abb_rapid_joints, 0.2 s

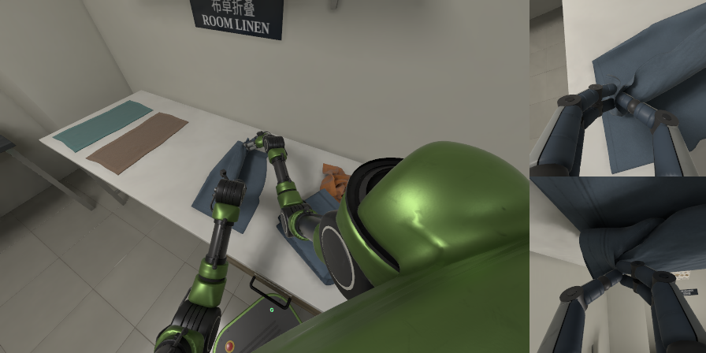R joints 23 27 77 7 -39 -121, 784 -415 895, 75 38 -54, -45 89 0, 0, tips 0 -3 140, 12 7 144, -12 9 145. L joints -48 22 98 -8 -79 127, 553 -147 909, 58 29 -76, 16 -96 -25, 0, tips 0 7 141, 12 -9 145, -12 -8 144. Torso joints 547. Base. Head -35 50. Camera 97 -47 1549, 53 -37 -77, -57 -82 0
T_ROB_R: MoveAbsJ [23.2,27.2,76.8,7.4,-38.8,-120.5], vmax, fine, tool0;
T_ROB_R: g_MoveTo 0.0;
T_ROB_R: Set_thumb [0.0,-2.6,140.0];
T_ROB_R: Set_index [11.5,6.5,143.7];
T_ROB_R: Set_middle [-11.5,9.0,144.6];
T_ROB_L: MoveAbsJ [-47.8,22.3,98.3,-8.2,-79.1,127.3], vmax, fine, tool0;
T_ROB_L: g_MoveTo 0.0;
T_ROB_L: Set_thumb [0.0,6.8,141.2];
T_ROB_L: Set_index [11.5,-9.5,144.5];
T_ROB_L: Set_middle [-11.5,-8.5,144.4];
Set_torso [547.2];
Set_base [0.0,0.0,0.0];
Set_head [-35.0,50.0];

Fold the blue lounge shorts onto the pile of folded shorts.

T_ROB_R: MoveAbsJ [24.5,25.2,77.3,10.1,-37.0,-123.0], vmax, fine, tool0;
T_ROB_R: Set_thumb [0.0,14.5,129.8];
T_ROB_R: Set_index [11.5,-9.5,135.3];
T_ROB_R: Set_middle [-11.5,-9.9,135.3];
T_ROB_L: MoveAbsJ [-51.1,19.6,97.2,-10.8,-75.9,130.3], vmax, fine, tool0;
T_ROB_L: g_MoveTo 0.6;
T_ROB_L: Set_thumb [0.0,-13.0,129.9];
T_ROB_L: Set_index [11.5,9.5,135.3];
T_ROB_L: Set_middle [-11.5,8.8,136.0];
